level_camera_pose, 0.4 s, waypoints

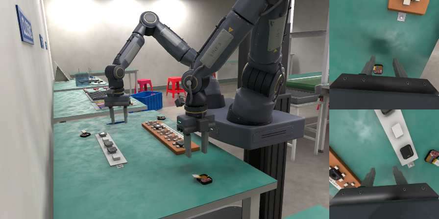R -222 321 1122, 1 100 0, -100 1 3, 48. L 87 322 740, 0 100 1, 90 -1 44, 48. Base. Camera 388, -1 24 97, 100 4 0
R444580530501600500400501503048 L522581435500600501590499544048 B500500500

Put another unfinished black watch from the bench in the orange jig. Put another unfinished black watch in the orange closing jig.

R420580528500600500404500526048 L526585417500600500589500546048
